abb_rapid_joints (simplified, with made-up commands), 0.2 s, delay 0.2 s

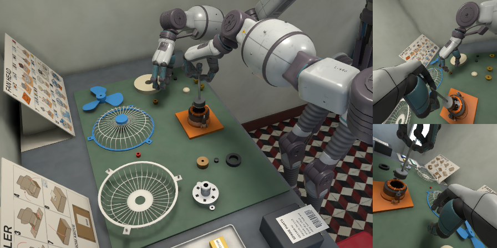R joints 18 33 0 106 63 -69 -34, 626 -297 104, 14 15 -98, 71 67 21, 40, tips 21 28 153, 33 88 155, 9 88 155. L joints 89 31 -93 120 42 -63 59, 563 -112 217, 4 -3 -100, -77 64 -5, 0, tips 24 -45 133, 28 -67 135, 9 -56 78. Torso joints 549. Base. Camera 943 701 844, -28 -68 -68, -92 40 -2
T_ROB_R: MoveAbsJ [18.4,33.3,-0.3,106.4,62.6,-69.2,-33.6], v10, fine, tool0;
T_ROB_R: g_MoveTo 40.0;
T_ROB_R: Set_thumb [21.4,27.8,153.2];
T_ROB_R: Set_index [33.4,87.9,154.8];
T_ROB_R: Set_middle [9.0,88.4,154.6];
T_ROB_L: MoveAbsJ [88.5,30.8,-93.3,119.6,41.8,-63.0,59.1], v10, fine, tool0;
T_ROB_L: g_MoveTo 0.0;
T_ROB_L: Set_thumb [23.7,-44.8,132.6];
T_ROB_L: Set_index [28.0,-67.3,134.8];
T_ROB_L: Set_middle [9.1,-55.5,78.5];
Set_torso [549.3];
Set_base [0.0,0.0,0.0];

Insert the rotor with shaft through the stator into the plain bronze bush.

T_ROB_R: g_MoveTo 40.3;
T_ROB_R: Set_thumb [21.7,27.4,153.3];
T_ROB_R: Set_index [33.4,88.2,154.8];
T_ROB_R: Set_middle [8.9,87.9,154.3];
T_ROB_L: MoveAbsJ [86.2,28.4,-92.6,119.9,37.0,-69.9,67.9], v50, fine, tool0;
T_ROB_L: Set_thumb [25.1,-52.0,128.7];
T_ROB_L: Set_index [29.2,-59.9,130.7];
T_ROB_L: Set_middle [9.1,-55.5,78.4];
Set_base [0.0,0.1,0.0];
